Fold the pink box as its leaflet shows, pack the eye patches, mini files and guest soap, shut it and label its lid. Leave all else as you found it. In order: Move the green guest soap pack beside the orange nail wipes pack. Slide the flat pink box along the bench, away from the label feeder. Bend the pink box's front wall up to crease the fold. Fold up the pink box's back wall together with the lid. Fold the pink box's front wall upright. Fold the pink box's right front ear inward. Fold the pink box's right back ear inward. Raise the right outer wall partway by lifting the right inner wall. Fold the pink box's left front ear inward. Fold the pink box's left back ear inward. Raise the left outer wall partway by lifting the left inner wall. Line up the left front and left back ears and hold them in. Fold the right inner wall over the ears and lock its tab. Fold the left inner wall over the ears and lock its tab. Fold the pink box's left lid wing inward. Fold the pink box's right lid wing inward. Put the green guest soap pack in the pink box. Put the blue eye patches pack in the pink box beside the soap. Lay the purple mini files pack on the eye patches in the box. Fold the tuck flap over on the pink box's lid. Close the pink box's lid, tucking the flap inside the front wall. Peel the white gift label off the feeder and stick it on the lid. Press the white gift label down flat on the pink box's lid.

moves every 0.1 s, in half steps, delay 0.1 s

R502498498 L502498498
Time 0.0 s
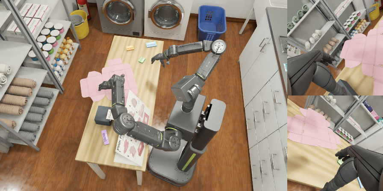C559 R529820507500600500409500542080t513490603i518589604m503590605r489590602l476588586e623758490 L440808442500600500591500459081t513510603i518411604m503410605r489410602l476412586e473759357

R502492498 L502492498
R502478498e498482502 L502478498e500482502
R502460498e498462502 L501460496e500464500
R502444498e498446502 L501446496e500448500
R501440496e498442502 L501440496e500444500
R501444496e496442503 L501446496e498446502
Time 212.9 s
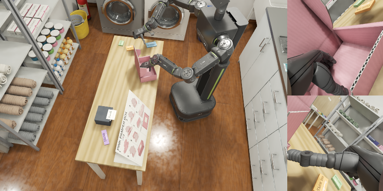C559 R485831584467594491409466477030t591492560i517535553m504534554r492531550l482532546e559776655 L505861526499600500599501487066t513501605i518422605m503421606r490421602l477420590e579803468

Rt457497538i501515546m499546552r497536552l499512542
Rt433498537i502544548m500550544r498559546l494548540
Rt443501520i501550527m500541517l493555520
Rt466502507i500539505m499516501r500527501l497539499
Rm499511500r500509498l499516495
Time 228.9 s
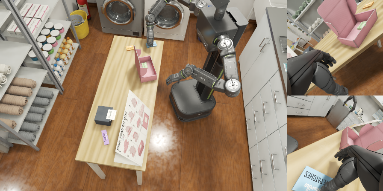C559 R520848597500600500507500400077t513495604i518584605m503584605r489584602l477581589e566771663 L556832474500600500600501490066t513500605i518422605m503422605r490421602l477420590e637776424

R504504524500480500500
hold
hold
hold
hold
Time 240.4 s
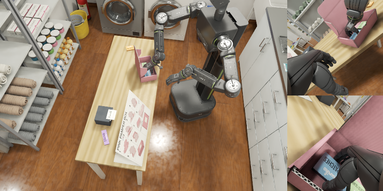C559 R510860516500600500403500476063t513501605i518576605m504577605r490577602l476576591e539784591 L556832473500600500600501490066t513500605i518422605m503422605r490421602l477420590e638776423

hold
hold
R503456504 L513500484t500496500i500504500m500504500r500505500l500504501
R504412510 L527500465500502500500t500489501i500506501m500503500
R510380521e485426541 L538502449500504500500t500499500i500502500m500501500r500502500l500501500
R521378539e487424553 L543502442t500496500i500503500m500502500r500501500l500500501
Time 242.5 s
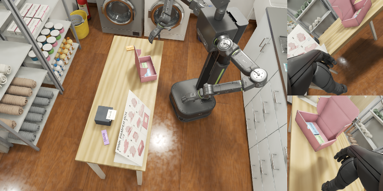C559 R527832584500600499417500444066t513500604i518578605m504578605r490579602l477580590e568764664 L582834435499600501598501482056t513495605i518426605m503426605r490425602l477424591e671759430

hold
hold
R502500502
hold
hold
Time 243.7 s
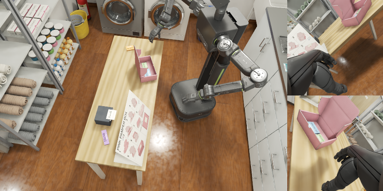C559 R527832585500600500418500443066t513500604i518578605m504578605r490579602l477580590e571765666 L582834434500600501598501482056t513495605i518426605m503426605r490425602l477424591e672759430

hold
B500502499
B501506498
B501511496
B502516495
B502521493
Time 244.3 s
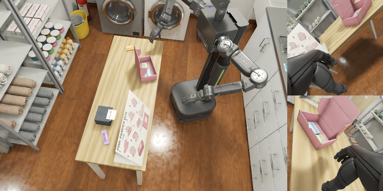C559 R528832583500600500417500444066t513500604i518578605m504578605r490579602l477580590e572765664 L581834432500600500598500481056t513495605i518426605m503426605r490425602l477424591e672759428

B503525491
B503529490
B504533489
B505538487
B505542485
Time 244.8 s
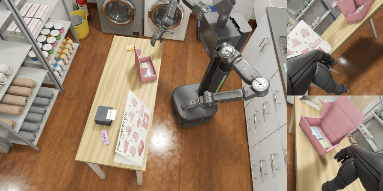C559 R531832572500600500415500447066t513500604i518578605m504578605r490579602l477580590e578765653 L579834419500600500598501478056t513495605i518426605m503426605r490425602l477424591e669759413

B505545484
B506549484
B507552482
B507556481
B507558480
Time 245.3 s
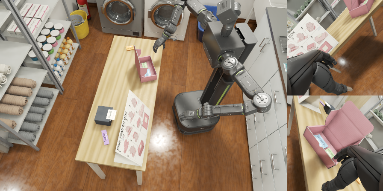C559 R535832554500600500412500452066t513500604i518578605m504578605r490579602l477580590e587765632 L574834398500600501596501472056t513495605i518426605m503426605r490425602l477424591e664759388

B508561479
B508564478
B509566477
B509568476
B509569476
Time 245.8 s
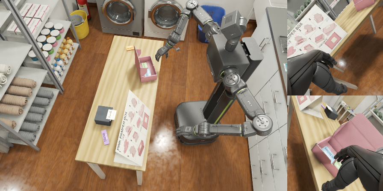C559 R539831529500600500409500459066t513500604i518578605m504578605r490579602l477580590e597765604 L565834370500600501593501464056t513495605i518426605m503426605r490425602l477424591e654759354

B509571476
B509572475
B510573474
B510573475
B510574475
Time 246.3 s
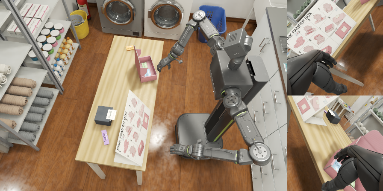C559 R541831501500600500405500468066t513500604i518578605m504578605r490579602l477580590e605765570 L553834340500600501590501456056t513495605i518426605m503426605r490425602l477424591e640759316

B509574475
B509573474
B509572475
B510571475
B510570476
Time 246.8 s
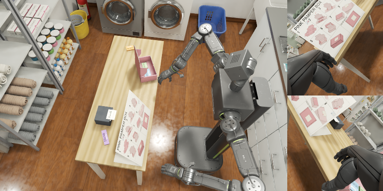C559 R541831471500600500403500477066t513500604i518578605m504578605r490579602l477580590e611765535 L537834311500600501585501448056t513495605i518426605m503426605r490425602l477424591e622759279

B509569476
B508567477
B508565478
B508563479
B508560479
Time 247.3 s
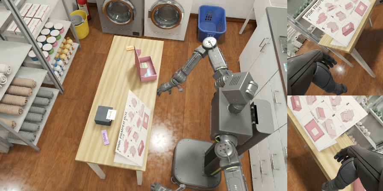C559 R538831445500600500401500485066t513500604i518578605m504578605r490579602l477580590e613765502 L520834285500600501581501441056t513495605i518426605m503426605r490425602l477424591e602759246

B507557480
B507554481
B506550483
B506547484
B505543485
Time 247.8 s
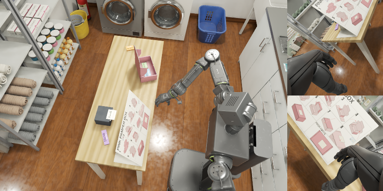C559 R534831424500600500400500492066t513500604i518578605m504578605r490579602l477580590e613765475 L505834266500600501576501435056t513495605i518426605m503426605r490425602l477424591e583759220

B505539486
B504535488
B504532489
B503527491
B503522492
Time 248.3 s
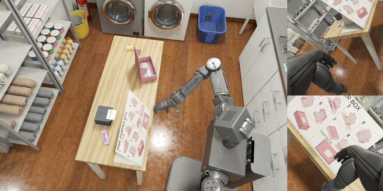C559 R530831410500600500400500497066t513500604i518578605m504578605r490579602l477580590e611765456 L494834253500600501573501432056t513495605i518426605m503426605r490425602l477424591e569759203

B502518494
B501514495
B501509497
hold
B500502497
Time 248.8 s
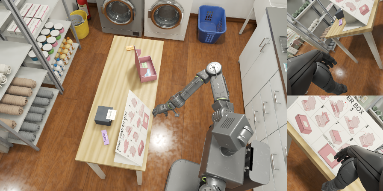C559 R529831404500600500400500499066t513500604i518578605m504578605r490579602l477580590e611765448 L490834248500600501572501430056t513495605i518426605m503426605r490425602l477424591e563759196

B498506491
B497512483
B497517475
B496522467
B495528459
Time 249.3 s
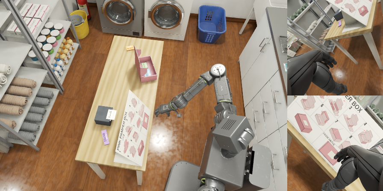C559 R533832404500600500400500504066t513500604i518578605m504578605r490579602l477580590e616765443 L486834250500600501568501427056t513495605i518426605m503426605r490425602l477424591e557759193

B494533453
B494537446
B493540440
B493544434
B493548430
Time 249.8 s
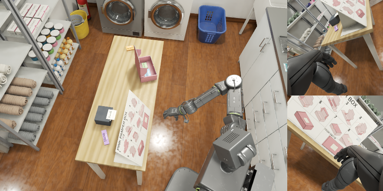C559 R548832398500600500403500523066t513500604i518578605m504578605r490579602l477580590e635765422 L472834256500600501552501415056t513495605i518426605m503426605r490425602l477424591e532759187

B493551426
B492553422
B492555418
B492557416
B492559415
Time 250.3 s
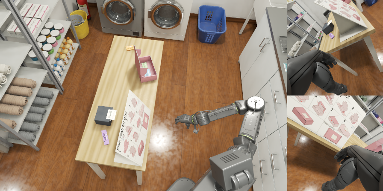C559 R566832385500600500413500550066t513500604i518578605m504578605r490579602l477580590e656765385 L453834270500600501526501404056t513495605i518426605m503426605r490425602l477424591e493759187

B492559414
B492559413
B492558414
B492557416
B492555419
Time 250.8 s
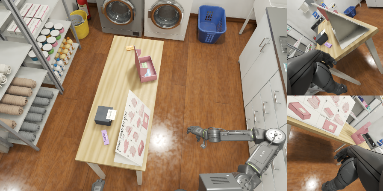C559 R581831364500600500433500574066t513500604i518578605m504578605r490579602l477580590e667765336 L438834291501600501495501400056t513495605i518426605m503426605r490425602l477424591e451759199

B492553421
B492551425
B493549429
B493545434
B494541440
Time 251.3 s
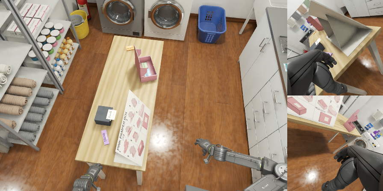C559 R589831344500600500456500590066t513500604i518578605m504578605r490579602l477580590e664765292 L431834312501600500468501405056t513495605i518426605m503426605r490425602l477424591e417759221

B494537446
B494532452
B495527459
B496523467
B497518474
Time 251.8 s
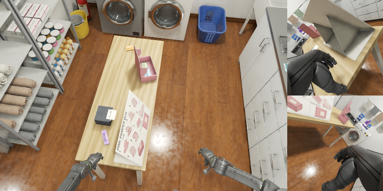C559 R590831329500600500473500596066t513500604i518578605m504578605r490579602l477580590e654765264 L430834326501600500452501413056t513495605i518426605m503426605r490425602l477424591e399759241

B497512482
B498506490
hold
hold
hold
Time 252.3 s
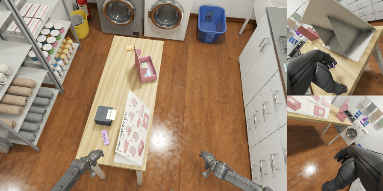C559 R590831326500600500477500597066t513500604i518578605m504578605r490579602l477580590e650765255 L430834330501600500447501415056t513495605i518426605m503426605r490425602l477424591e394759247

hold
hold
hold
hold
hold
L503508528500514500500
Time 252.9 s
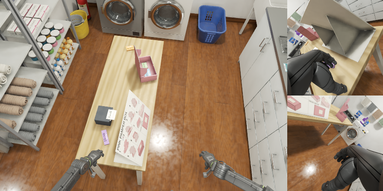C559 R590831326500600500477500597066t513500604i518578605m504578605r490579602l477580590e650765255 L430834330501600500448501415056t513495605i518426605m503426605r490425602l477424591e394759247

L502518559500526500500
L504526584500538502500
L504530595500542502500
L506530596500542502500
L506528594502542502500
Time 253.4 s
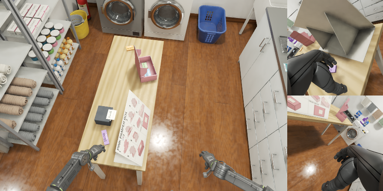C559 R591832326500600500477500597066t513500604i518578605m504578605r490579602l477580590e650765255 L430838341500600499434500425056t513495605i518426605m503426605r490425602l477424591e394766259

L506528594502544502500
L506528594502544502500
L506530596502544500500
L506530596502542502500
L506530596502542502500
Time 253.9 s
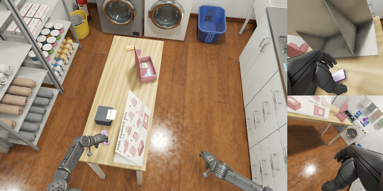C559 R591831326500600500477500597066t513500604i518578605m504578605r490579602l477580590e650765255 L431844360500600500415500448056t513495605i518426605m503426605r490425602l477424591e400777281

L507528590500540502500
L507518564500530502500
hold
hold
L500500500
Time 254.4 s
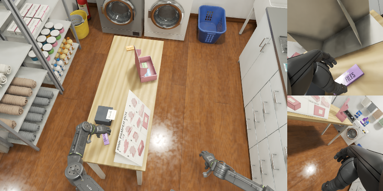C559 R591832326500600500477500597066t513500604i518578605m504578605r490579602l477580590e650765255 L432849376501600499405500470056t513495605i518426605m503426605r490425602l477424591e413785301

hold
hold
hold
hold
hold
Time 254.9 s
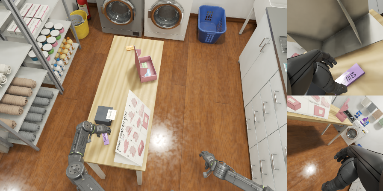C559 R591832326500600500477500597066t513500604i518578605m504578605r490579602l477580590e650765255 L432849376500600500404500470056t513495605i518426605m503426605r490425602l477424591e414785301

R500498498
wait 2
L503526495t500498500i500505500m500505500r500505500l500506500e507506507
L505552493e516518509
L505560493t500497500i500505500m500505500r500505500l500504500
L505552495
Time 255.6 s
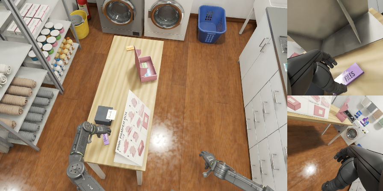C559 R591831326500600500477500597066t513500604i518578605m504578605r490579602l477580590e650765255 L433852376500600500405500470051t513494605i518430605m503429605r490429602l477429592e415786302

L502540498t500498500
L502532498t500497500
L502520498t500492499i500505499m500503499
Lt500500499i500501500m500501500
Lt500501500i500499500
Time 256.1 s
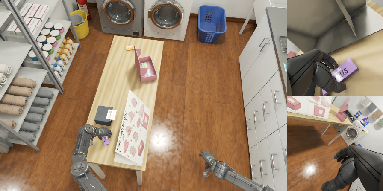C559 R591831326500600500477500597066t513500604i518578605m504578605r490579602l477580590e650765255 L433861376500600500405500470043t513489605i518433605m503432605r490431602l477430592e418790303

Lm500499500
Lm500499500
hold
Lt500497500i500503500m500503500r500503500l500503500
Lt500495500i500505500m500505500r500505500l500505500
Li500505500r500505500l500505500
Lt500495500i500505500m500505500r500505500l500506500
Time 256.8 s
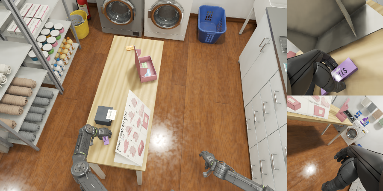C559 R591831326500600500477500597066t513500604i518578605m504578605r490579602l477580590e650765255 L433861376500600500405500470040t513487605i518435605m503435605r490434602l477433592e418791303

Lt500495500i500505500m500505500r500505500l500506500
Li500505500m500505500r500505500l500505500
Lt500498499i500501500m500500499r500505500l500504500
Lt500492498i500502499m500500499r500501500
Lt501486497i500504499m500501499r500501500
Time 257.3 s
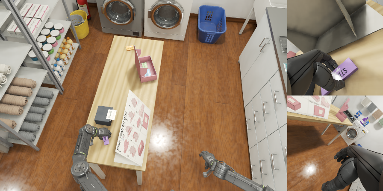C559 R591831326500600500477500597066t513500604i518578605m504578605r490579602l477580590e650765255 L433861376500600500405500470032t513485605i518440605m503440605r490441602l477441592e418791303

Lt500485497i500506499m500503500r500502499
Li500507499
Li500508498m500504499
hold
hold
